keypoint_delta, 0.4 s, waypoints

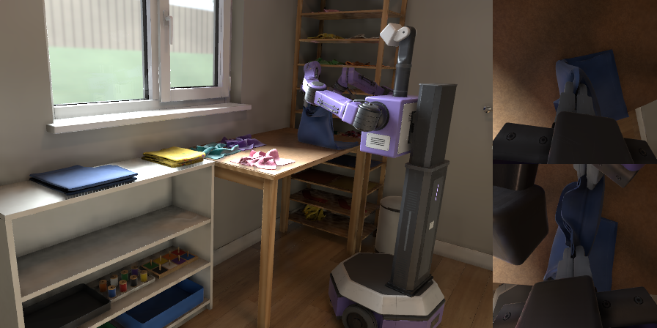R 447 237 2177, -36 84 42, 32 -31 90, 5. L 350 235 2257, -1 93 37, 91 -14 39, 7. Base. Camera 1243, 1 25 97, 100 -3 0

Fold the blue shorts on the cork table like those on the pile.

R478500485495497497490501489 L471500475489501499498500500 B500500464
